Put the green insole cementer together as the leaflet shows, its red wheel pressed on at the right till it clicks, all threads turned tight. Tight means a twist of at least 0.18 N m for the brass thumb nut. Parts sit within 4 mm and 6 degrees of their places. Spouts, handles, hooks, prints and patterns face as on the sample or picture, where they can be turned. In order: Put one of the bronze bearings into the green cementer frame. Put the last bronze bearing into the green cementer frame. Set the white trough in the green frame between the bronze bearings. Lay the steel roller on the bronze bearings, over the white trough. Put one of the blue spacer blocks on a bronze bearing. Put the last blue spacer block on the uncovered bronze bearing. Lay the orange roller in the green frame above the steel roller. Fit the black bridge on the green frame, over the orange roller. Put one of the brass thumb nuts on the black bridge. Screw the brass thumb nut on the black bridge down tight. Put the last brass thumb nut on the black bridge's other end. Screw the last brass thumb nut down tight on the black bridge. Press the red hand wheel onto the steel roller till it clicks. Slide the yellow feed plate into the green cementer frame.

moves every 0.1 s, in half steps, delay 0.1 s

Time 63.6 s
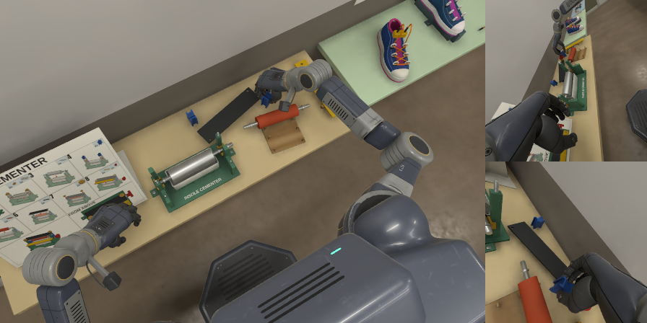C571 R523740383500600500412500548017t516531624i521563625m504562626r487558622l473558609e603692320 L434715279500600500449500414034t515478625i521429626m504429626r488428622l473426609e422707195

R459462450500464500500e493484517
R459462450500464500500e490484517
R462460449499464502500t499516495m501493496e487484520
R462460449499464502500
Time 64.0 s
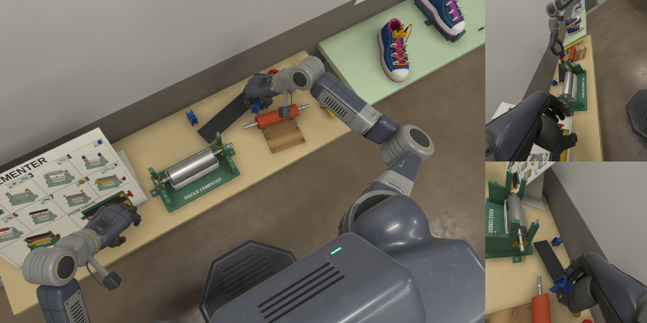C571 R514732373500600500402500522017t516531624i521563625m504561626r487558622l473558609e602688323 L434715279500600500449500414034t515478625i521429626m504429626r488428622l473426609e422707195

R460460448500464500500
R461460451498466499500
R461460451498466499500
R462460449500464500500
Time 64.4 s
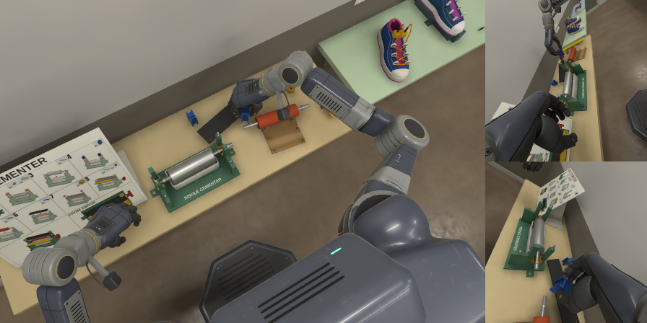C571 R505723362501600500400501495017t515531624i521563625m504562625r487558622l473558609e597685329 L434715279500600500449500414034t515478625i521429626m504429626r488428622l473426609e422707195

R460460448500464500500e468478528
R460462448500464500500e466474529
R462462449499464502500e460478526
R461466451499464502500e457482524
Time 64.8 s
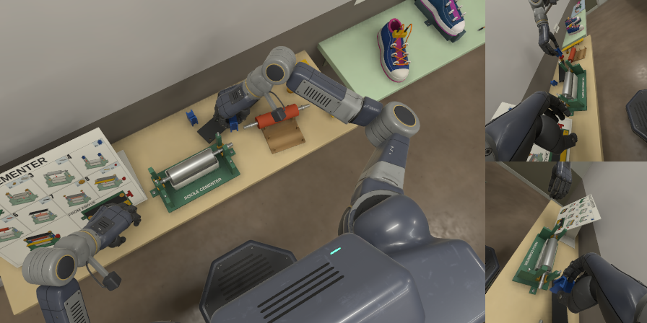C571 R496715350500600500406500467017t515531624i521563625m504562625r487558622l473558609e589680334 L434715279500600500449500414034t515478625i521429626m504429626r488428622l473426609e422707195

R464476453500468500500
R477500467500478500500
R490522485500490500500
R498522495
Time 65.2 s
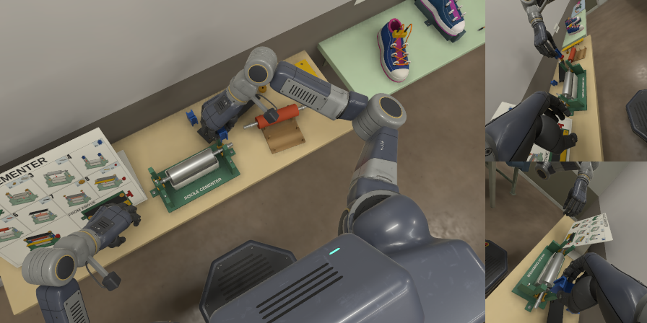C571 R490714344500600501413501451017t515531624i521563625m504562625r487558622l473558609e583679337 L433715279500600500449500414034t515478625i521429626m504429626r488428622l473426609e422707195

hold
hold
hold
hold
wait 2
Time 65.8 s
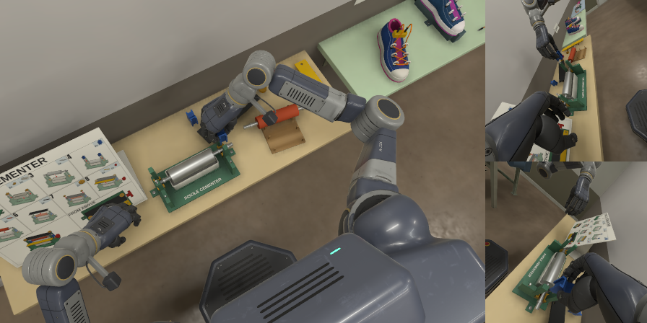C571 R490715344500600500413501451017t515531624i521563625m504562625r487558622l473558609e583680337 L434715279500600500449500414034t515478625i521429626m504429626r488428622l473426609e422707195

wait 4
R503502499499496502500
R503506499499492502500
R502508497497492501500
R502508497497492501500
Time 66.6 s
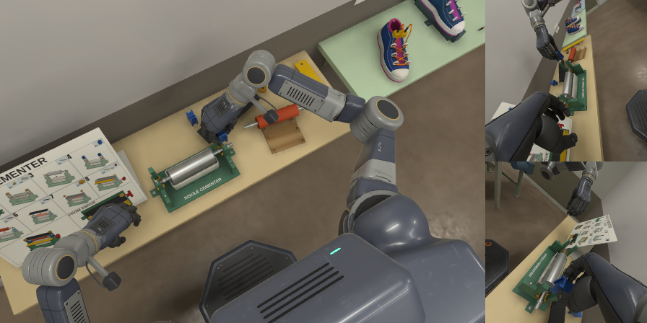C571 R490717344500600499415499447017t515531624i521563625m504562625r487558622l473558609e582681337 L434715279500600500449500414034t515478625i521429626m504429626r488428622l473426609e422707195

R501508498500494500500
R501508498
R502510497
R503510499
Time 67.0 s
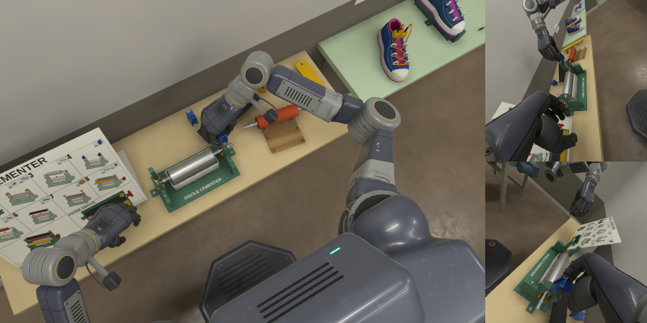C571 R490719343500600499417499445017t515531624i521563625m504562625r487558622l473558609e582682336 L434715279500600500449500414034t515478625i521429626m504429626r488428622l473426609e422707195

R503508499
R501508498
R501508498
R501508498
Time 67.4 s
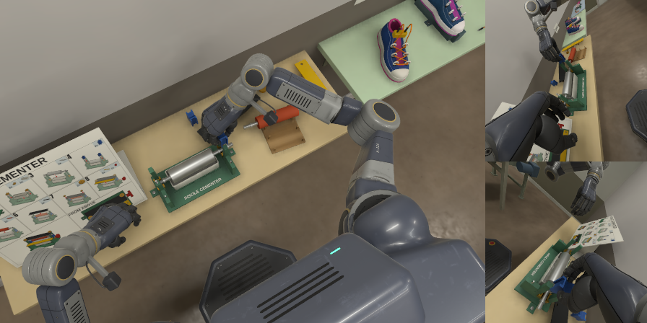C571 R490721343500600499416499445017t515531624i521563625m504562625r487558622l473558609e582683336 L434715279500600500449500414034t515478625i521429626m504429626r488428622l473426609e422707195

R503510499
R503510499
R501506498e502498501
hold
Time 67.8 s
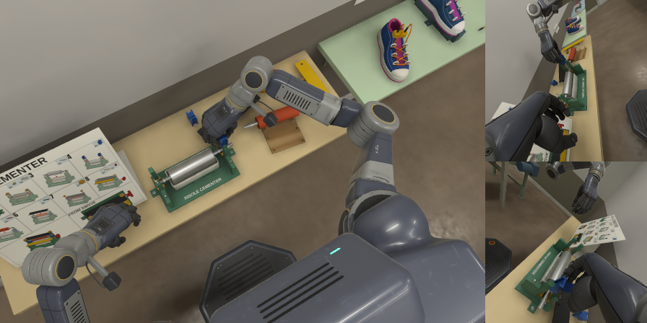C571 R490723343500600499416499445017t515531624i521563625m504562625r487558622l473558609e582684335 L434715279500600500449500414034t515478625i521429626m504429626r488428622l473426609e422707195

hold
hold
R503514499
R503530499
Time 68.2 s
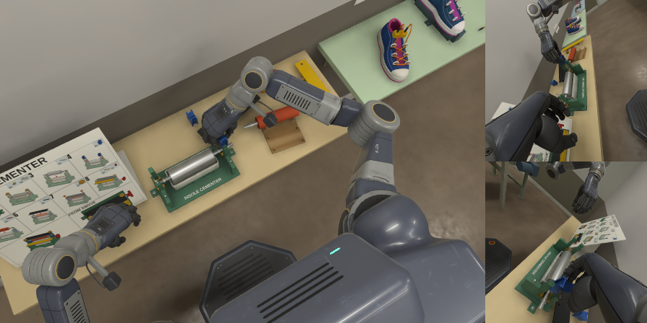C571 R490724344500600499416499445017t515531624i521563625m504562625r487558622l473558609e582684335 L434715279500600500449500414034t515478625i521429626m504429626r488428622l473426609e422707195

R503542499501500498500
R504546497
R504542497502500497500
R503536499t499515496m500492497r501497499e497508496
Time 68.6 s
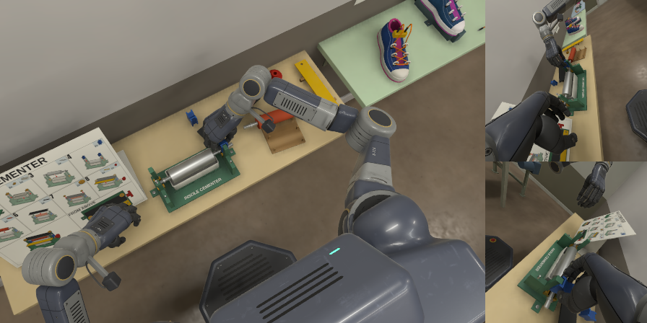C571 R491734343501600500416501445017t515531624i521563625m504562625r487558622l473558609e581689333 L433715278500600500449500414034t515478625i521429626m504429626r488428622l473426609e422707195

R504530500e499504497
R504520500
R504510500
Rt499512497i500493498m500494498r500498499
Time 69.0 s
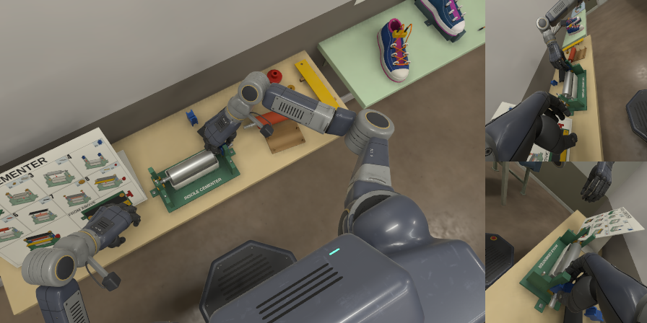C571 R490739343501600500416501445017t515530624i521563625m504562625r488557622l473558609e581690333 L433715278500600500449500414034t515478625i521429626m504429626r488428622l473426609e422707195

Rt500504499i500498499m500498499r500499500
Rt500499500i500501500m500501500r500501500l500501500
R504502500t500498500i500502500m500502500r500502500l500503500
Rt500497500i500503500m500503500r500504500l500504500
Rt500496500i500504500m500504500r500505500l500505500
Rt500494500i500507500m500508500r500512500l500510500
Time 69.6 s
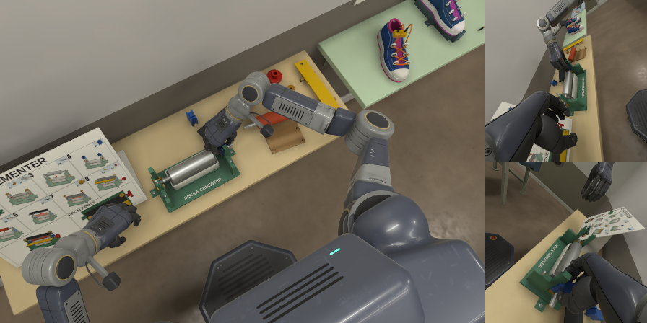C571 R491739344502600500416501445022t515528625i521566625m504564625r488560622l473561609e581690333 L433715279500600500449500414034t515478625i521429626m504429626r488428622l473426609e422707195

Rm500506500r500511500l500510500
Ri500502500l500508500
Rr500502500
Rl499502500
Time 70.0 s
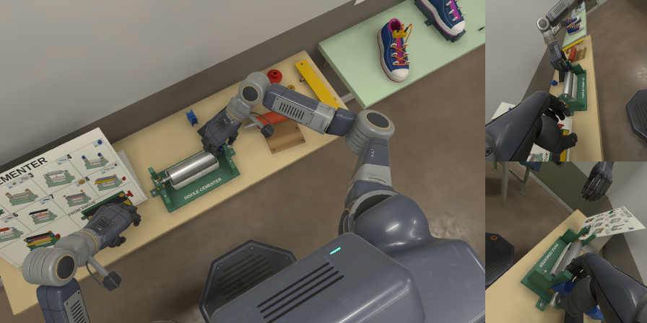C571 R491739344502600500416501445034t515522624i521572625m504572625r488572622l473573609e581690333 L434715279500600500449500414034t515478625i521429626m504429626r488428622l473426609e422707195

hold
hold
R501478498t500497500i500503500m500503500r500503500l500503500
R500454500
R491436511502500501500m500502500
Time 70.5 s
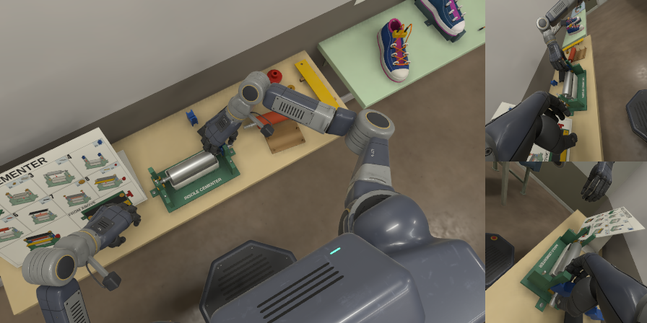C571 R491736344502600500416501445037t515521624i521572625m504573625r488573622l472575609e581688334 L434715279500600500449500414034t515478625i521429626m504429626r488428622l473426609e422707195

R479432525505500503500
R460454547506502506500e460464526
R446484564508502507500
R442510568508502507500
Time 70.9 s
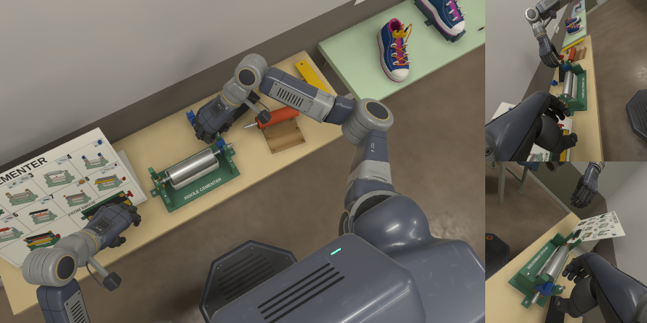C571 R484725352499600504416501446040t515519624i521574625m504574625r488575622l473577609e573681339 L434715278500600500449500414034t515478625i521429626m504429626r488428622l473426609e422707195

R444530567510502508500
R450544561510504508500
R454554554508504507500e435504498
R462562548509502505500e437506495
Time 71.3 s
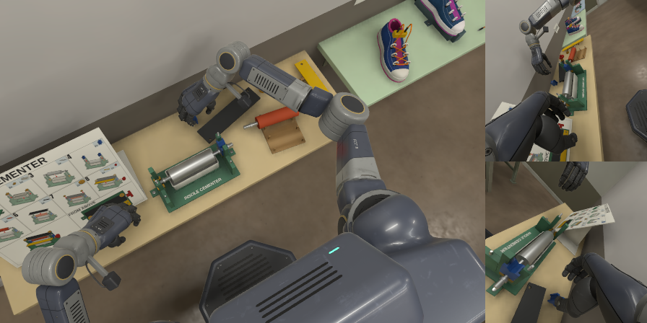C571 R471732367494599509415500448040t515519624i521574625m504574625r488575622l473577609e558682339 L433715279500600500449500414034t515478625i521429626m504429626r488428622l473426609e422707195

R472562537507500504500e444512490
R485554519e461514488
R497540505e480510491
R503522499502502501500
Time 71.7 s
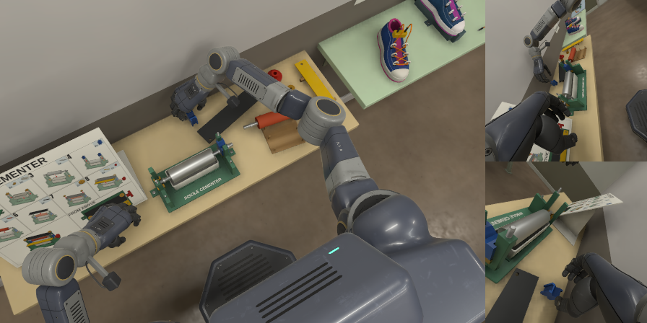C571 R466743374492599512415500448040t515519624i521574625m504574625r488575622l473577609e550684338 L433715279500600500449500414034t515478625i521429626m504429626r488428622l473426609e422707195

hold
hold
hold
hold
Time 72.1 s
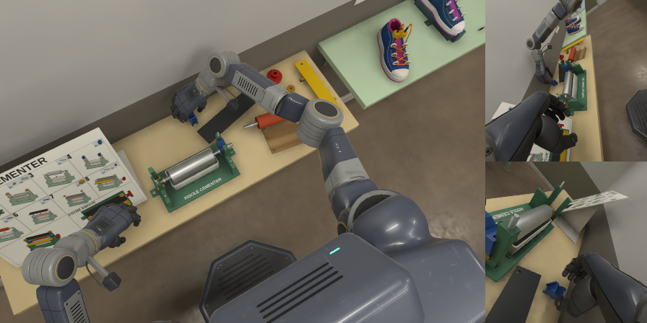C571 R466746374492599513414500448040t515519624i521574625m504574625r488575622l473577609e550685337 L433715279500600500449500414034t515478625i521429626m504429626r488428622l473426609e422707195

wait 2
R502514501
R501528503
R499532502
R498530503
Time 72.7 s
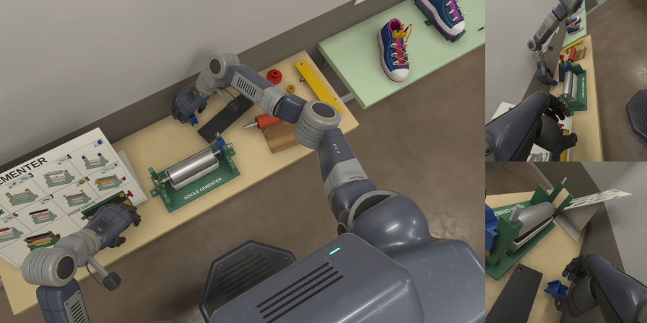C571 R465750375492599513414500448040t515519624i521574625m504574625r488575622l473577609e548686336 L434715278500600500449500414034t515478625i521429626m504429626r488428622l473426609e422707195

R499526502502498501500
R500520500
R501510498
hold
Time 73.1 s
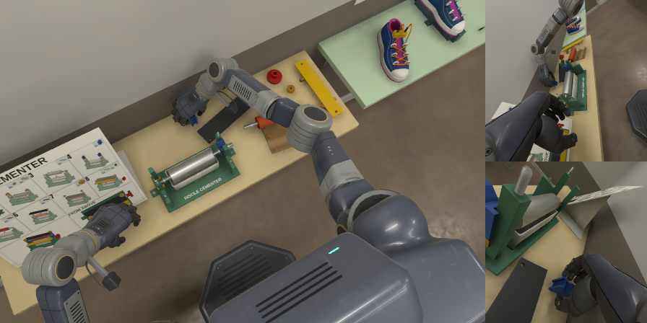C571 R465756375492599514415500448040t515519624i521574625m504574625r488575622l473577609e544687334 L433715279500600500449500414034t515478625i521429626m504429626r488428622l473426609e422707195

R503498499
Rt500505500i500496500m500496500r500495500l500496500
Rt500506500i500495500m500495500l500495500
Rt500506500m500495500r500495500l500495500
Rt500505500i500496500m500495500r500494500l500495500
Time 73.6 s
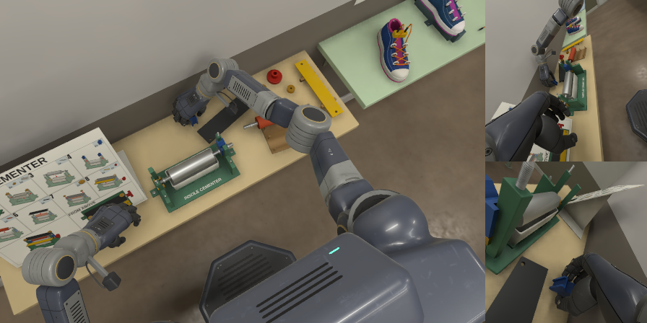C571 R465756376492599514415500448033t515523625i521571625m504571625r488571622l473573609e544687334 L433715279500600500449500414034t515478625i521429626m504429626r488428622l473426609e422707195

Rt500504500i500496500m500495500r500495500l500495500
Rt500504500i500496500m500495500r500494500l500495500
Rt500505500i500495500m500495500r500494500l500495500
Ri500495500m500495500r500494500l500495500
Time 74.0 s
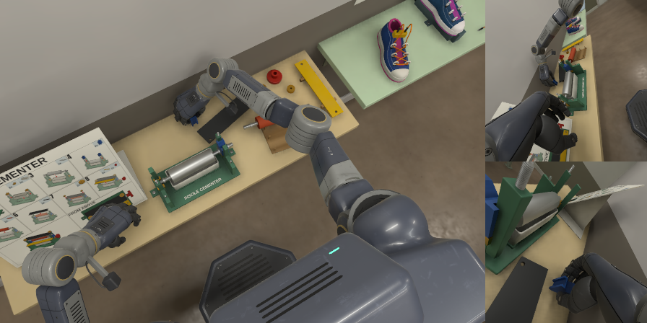C571 R465756376492599514415500448022t515528625i521566625m504565625r488565622l473567609e544687334 L433715279500600500449500414034t515478625i521429626m504429626r488428622l473426609e422707195

Rt500499500i500495500m500499500r500494500l500495500
Rt500507498i499498499m500499499r500498500
Rt501514495i499496498m500498498l500498500
Rt502520494i499494498m500496498
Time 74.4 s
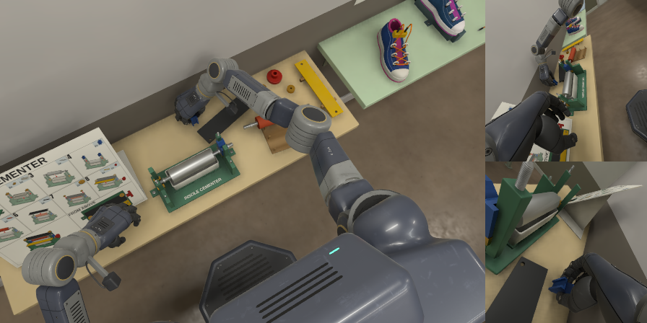C571 R465756376492599514415500448019t515529625i521563625m504563625r488559622l473561609e544687334 L433715278500600500449500414034t515478625i521429626m504429626r488428622l473426609e422707195

Rt501517495i500492498m500495498r500499499
Ri500491497r500498499
Rt500514496i500490497m501494498
hold
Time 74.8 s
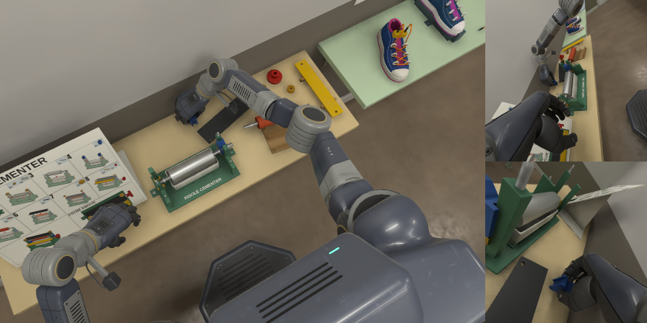C571 R465756376492599514415500448017t516532624i521564625m504563625r487559622l473561609e544687334 L433715278500600500449500414034t515478625i521429626m504429626r488428622l473426609e422707195

hold
R502474497
R500448488
R489436462
